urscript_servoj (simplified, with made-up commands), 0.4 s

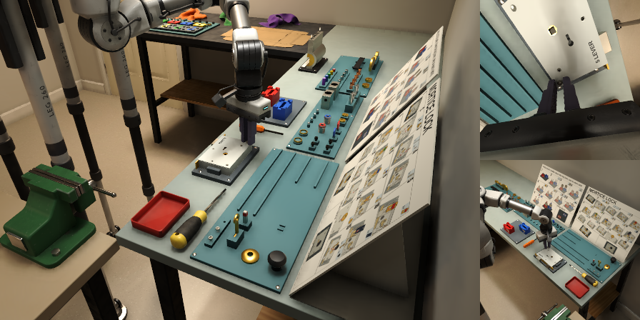R joints -65 101 101 125 87 74 49, 633 28 42, 0 0 -100, -95 31 0, 13. Torso joints 625. Camera 967 -723 529, -36 75 -56, 91 42 -2
servoj([-1.1302, 1.7678, 1.7694, 2.1804, 1.5167, 1.2970, 0.8603])
rq_move(226)
set_torso([0.625])

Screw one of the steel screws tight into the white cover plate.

servoj([-1.1259, 1.7863, 1.7781, 2.1816, 1.5061, 1.2780, -0.0786])
